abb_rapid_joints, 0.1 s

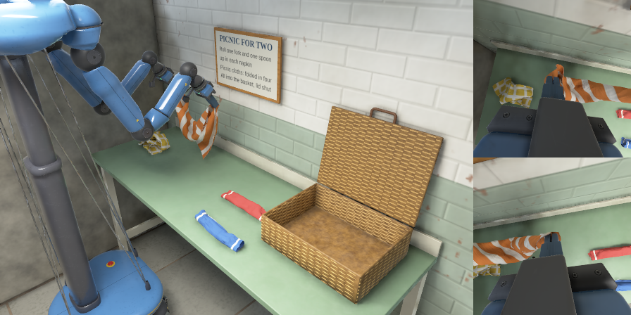R joints 1 19 116 0 -100 -1, 612 -227 1187, 57 -1 -82, 0 -100 1, 2. L joints -16 21 112 -9 -100 12, 614 102 1190, 58 0 -82, 0 -100 0, 2. Torso joints 840. Base. Camera -393 -1532 1772, 58 67 -47, 75 -67 -3
T_ROB_R: MoveAbsJ [1.3,19.0,115.8,0.3,-99.8,-1.3], vmax, fine, tool0;
T_ROB_R: g_MoveTo 1.8;
T_ROB_L: MoveAbsJ [-15.7,21.3,112.5,-9.2,-99.6,11.6], vmax, fine, tool0;
T_ROB_L: g_MoveTo 1.6;
Set_torso [840.1];
Set_base [0.0,0.0,0.0];

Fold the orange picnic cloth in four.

T_ROB_R: g_MoveTo 3.2;
T_ROB_L: MoveAbsJ [-15.7,21.4,112.5,-9.2,-99.7,11.6], vmax, fine, tool0;
T_ROB_L: g_MoveTo 3.1;
